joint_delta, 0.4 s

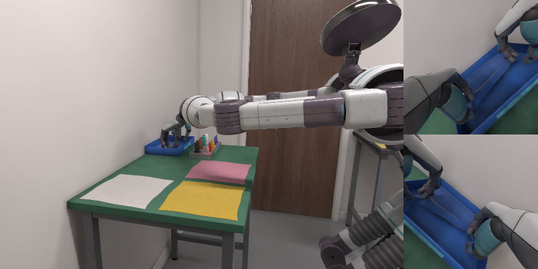R joints 109 52 -78 71 76 -50 10, 946 -426 38, 3 1 -100, 98 18 3, 20, tips 21 38 153, 30 78 154, 6 79 155. L joints 114 0 -88 58 -129 64 -124, 938 -224 37, 3 0 -100, -98 17 -3, 20, tips 21 -38 153, 30 -78 154, 5 -78 154. Torso joints 373. Base. Camera 428 1098 413, 24 -95 -21, -97 -25 0

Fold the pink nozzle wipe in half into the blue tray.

R528505494507517472496501t500500500i500500500m500501500 L519502511508520524494501t500501500i501500500m500500500 T499 B500500500
